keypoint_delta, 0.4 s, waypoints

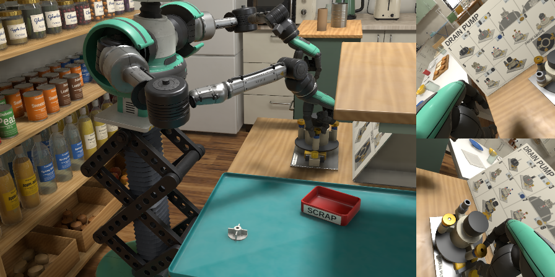R 282 463 1103, 1 100 -2, 89 0 45, 13, tips 14 28 124, 15 69 125, 7 44 66, -10 40 59, -21 39 53. L 306 386 1369, 0 100 0, -96 1 28, 18, tips 15 -23 124, 15 -70 125, 6 -44 75, -10 -40 66, -21 -39 59. Base. Camera 558, -2 39 92, 100 5 0

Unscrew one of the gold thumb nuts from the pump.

R501503500490499518506499481t501497500i499501500m500500507r500500506l500500506 L500500500504500499496500501t501501499i500500500m500500500r500500500l500500500 B500500500
